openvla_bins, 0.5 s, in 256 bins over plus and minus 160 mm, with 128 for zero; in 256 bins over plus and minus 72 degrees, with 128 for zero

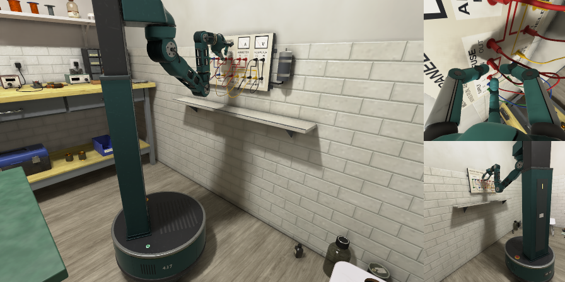R 68 -537 1361, 31 26 91, -75 66 7, 24, tips 0 -20 153, 17 10 152, -18 10 153. Base. Camera 1133, 1 -93 -37

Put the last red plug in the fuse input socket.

56 109 137 123 110 122 68 128 125 128 131 129 128 125 130 128 128 128 128
